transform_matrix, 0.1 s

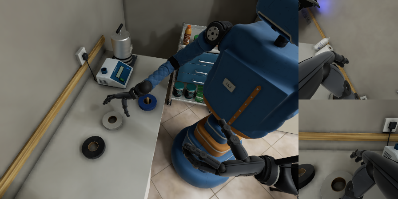R 600 -356 87, 56 21 -80, 47 -88 10, 96, tips 16 -31 112, 31 123 112, 6 124 114, -20 124 110. L 507 112 487, 1 -100 2, -99 -1 14, 96, tips 17 13 122, 29 -106 124, 6 -107 125, -18 -107 121. Camera 734 187 881, -33 -51 -79, -84 54 1
right matrix: 0.679 0.470 0.565 0.600 0.431 -0.877 0.211 -0.356 0.594 0.100 -0.798 0.087; gripper: 0.096; thumb: 0.016 -0.031 0.112; index: 0.031 0.123 0.112; middle: 0.006 0.124 0.114; ring: -0.020 0.124 0.110
left matrix: 0.137 -0.991 0.014 0.507 0.020 -0.012 -1.000 0.112 0.990 0.137 0.018 0.487; gripper: 0.096; thumb: 0.017 0.013 0.122; index: 0.029 -0.106 0.124; middle: 0.006 -0.107 0.125; ring: -0.018 -0.107 0.121

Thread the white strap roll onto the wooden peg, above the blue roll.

right matrix: 0.678 0.469 0.566 0.601 0.431 -0.877 0.210 -0.356 0.595 0.101 -0.797 0.085; thumb: 0.016 -0.032 0.111; index: 0.031 0.124 0.112; middle: 0.006 0.125 0.113; ring: -0.020 0.124 0.109
left matrix: 0.137 -0.990 0.014 0.508 0.020 -0.011 -1.000 0.112 0.990 0.137 0.018 0.487
